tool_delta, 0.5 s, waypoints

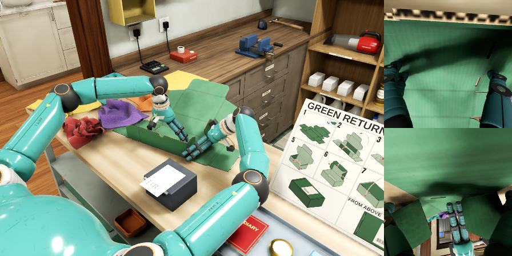R 12 686 930, -62 70 35, -52 -4 -85, 126, tips 0 -101 126, 12 103 129, -12 104 127. L -110 685 988, 7 99 14, -86 -1 51, 126, tips 0 85 140, 12 -90 138, -12 -84 141. Base. Camera 1555, -1 55 83, 100 2 0

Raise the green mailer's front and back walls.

R487502505498494496500t500500500i500499500m500494505 L502501510496501500500t500498501i500508504m500502501 B500500500
